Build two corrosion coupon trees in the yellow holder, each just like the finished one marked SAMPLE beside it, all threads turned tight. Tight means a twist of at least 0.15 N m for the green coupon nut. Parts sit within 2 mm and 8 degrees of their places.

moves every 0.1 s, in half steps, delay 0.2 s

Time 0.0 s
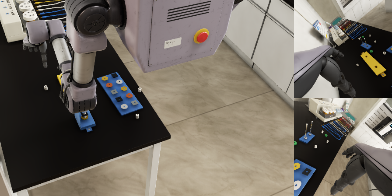C545 R491770627500600500456500590096t515488623i526605624m505606625r484606622l460602603e535702535 L402742553500600500544500410096t515512623i526395624m505394625r484394622l460398603e456713466

hold
Rm500498500
Rm500481499r501490501l500498501
Rm500456485r504458494l505476507
Rm500445462r505437467l511447495
Ri500499500m500458456r504448447l512439467
Rm500482468r501477457l507461453
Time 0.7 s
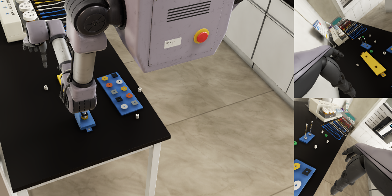C545 R491770627500600500456500590081t515488623i526605624m505562610r488563614l466575610e535702535 L402742553500600500544500410096t515512623i526395624m505394625r484394622l460398603e456713466

Rr500496479l502489465
Ri500501500m500499494r500499493l499502485
Rm500500496r500500495l500501494
R516496497r500501496
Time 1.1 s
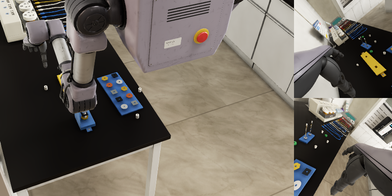C545 R491770627500600500456500590072t515488623i526605624m505544577r489539569l473538562e535702535 L402742553500600500544500410096t515512623i526395624m505394625r484394622l460398603e456713466

R541488493
R568482488
R588476487
R599474484
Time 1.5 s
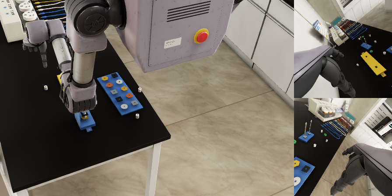C545 R499768626500600500456500590072t515488623i526605625m505544575r489540566l473537560e540706531 L402742553500600500544500410096t515512623i526395624m505394625r484394622l460398603e456713466

R602474483
R590476486
R572480488
R545486493
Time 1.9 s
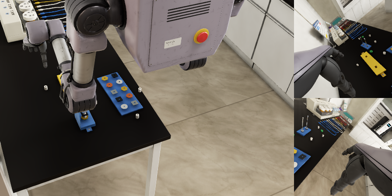C545 R520762622500600500456500590072t515488623i526605625m505544575r489540566l473537560e556711524 L402742553500600500544500410096t515512623i526395624m505394625r484394622l460398603e456713466

hold
hold
R498500499
hold
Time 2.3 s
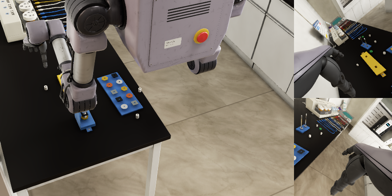C545 R526760621500600500456500590072t515488623i526605625m505544575r489540566l473537560e561712523 L402742553500600500544500410096t515512623i526395624m505394625r484394622l460398603e456713466

B500499501
B499497505
B497494511
B496490516
B495487521
